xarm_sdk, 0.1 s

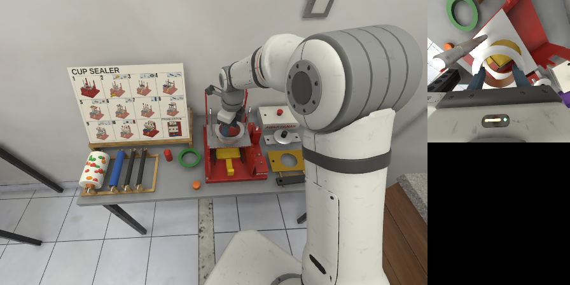R 402 428 173, 0 -1 -100, 99 10 0, 60. Base. Head 36 53. Camera -16 194 735, 48 35 -80, 59 -81 0
arm.set_servo_cartesian([401.5, 427.6, 173.2, -179.8, 0.8, 95.8])
arm.set_gripper_position(460)
base.move(0.0, 0.0, 0.0)
head.move(36.3, 53.4)

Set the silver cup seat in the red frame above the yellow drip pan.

arm.set_servo_cartesian([413.1, 436.8, 168.0, -180.4, -0.3, 95.1])
arm.set_gripper_position(540)
base.move(-0.2, 0.0, 0.0)
